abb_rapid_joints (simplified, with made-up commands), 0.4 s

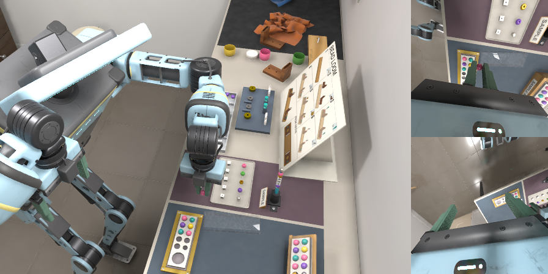R joints 154 52 -73 119 -47 115 -100, 326 -236 336, 0 0 -100, 0 100 0, 110. L joints 123 14 -81 86 91 -100 -8, 523 27 126, 0 0 -100, 99 16 0, 14. Torso joints 355. Base. Camera 790 -550 1031, -28 62 -73, 91 42 0
T_ROB_R: MoveAbsJ [154.1,52.4,-72.5,119.2,-47.2,114.8,-100.1], v10, fine, tool0;
T_ROB_R: g_MoveTo 110.0;
T_ROB_L: MoveAbsJ [122.8,14.3,-81.1,86.4,91.3,-99.7,-8.5], v10, fine, tool0;
T_ROB_L: g_MoveTo 14.0;
Set_torso [354.9];
Set_base [0.0,0.0,0.0];

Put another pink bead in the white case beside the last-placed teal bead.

T_ROB_R: MoveAbsJ [154.1,52.4,-72.5,119.1,-47.2,114.8,-100.0], v10, fine, tool0;
T_ROB_L: MoveAbsJ [120.4,0.9,-84.2,79.0,88.3,-95.7,-3.4], v300, fine, tool0;
T_ROB_L: g_MoveTo 10.0;
